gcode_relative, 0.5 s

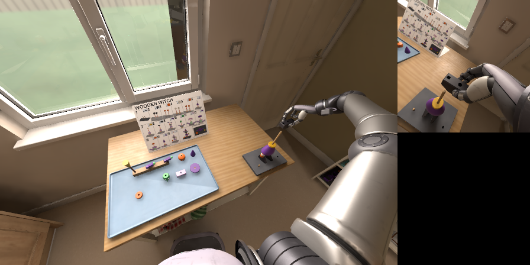R 512 -477 290, -10 36 -93, 96 27 1, 19, tips 13 22 105, 21 54 106, 6 55 105, -8 36 47. Base. Head -7 49. Camera 128 -13 719, 66 -8 -75, -13 -99 0

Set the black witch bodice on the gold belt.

G91 G1 X-16.1 Y18.1 Z-8.8 A0.3 B1.1 C-2.4 S4.4
